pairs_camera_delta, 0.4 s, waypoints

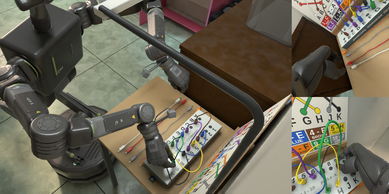R 96 239 859, 52 54 66, -4 78 -62, 0, tips 15 37 124, 19 58 126, 6 45 62, -10 43 56, -22 41 51. L 146 -35 1047, 17 44 88, -76 -51 40, 8, tips 15 -30 124, 16 -63 125, 6 -43 74, -10 -40 66, -21 -39 60. Base. Camera 900, 0 -62 -79

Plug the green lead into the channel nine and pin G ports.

R: position x=-1 y=+8 z=+9 thumb thumb_x=+4 thumb_y=+26 thumb_z=-11 index index_x=+2 index_y=-28 index_z=-14 middle middle_x=+0 middle_y=+0 middle_z=+1 ring ring_x=+0 ring_y=+0 ring_z=+0 little little_x=+0 little_y=+0 little_z=+0 | L: position x=+0 y=+0 z=+0 grip=+1 thumb thumb_x=+0 thumb_y=+0 thumb_z=+0 index index_x=+0 index_y=+0 index_z=+0 middle middle_x=+0 middle_y=+0 middle_z=+0 ring ring_x=+0 ring_y=+0 ring_z=+0 little little_x=+0 little_y=+0 little_z=+0 | base forward=+0 left=+0 turn_left=+0.0
